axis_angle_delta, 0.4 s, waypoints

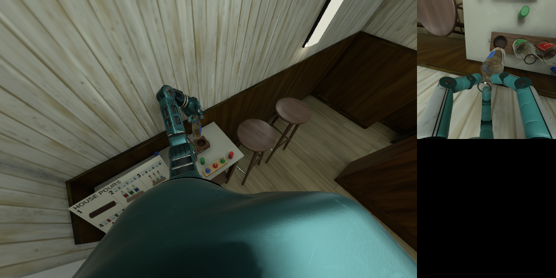R 598 -177 1105, 15 -22 -96, 26 95 -18, 21, tips 0 -19 151, 16 9 150, -16 9 151. Base. Camera 93 -29 1715, 47 -22 -85, -41 -91 0

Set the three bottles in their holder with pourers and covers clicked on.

position: -3.4 -1.0 -3.7; rotation: -0.09 0.03 -1.00 4.8; gripper: 0.6; thumb: 0.0 1.5 -0.7; index: -2.1 -1.3 -1.4; middle: 2.5 -1.4 -1.7
base: 0.0 0.0 0.0
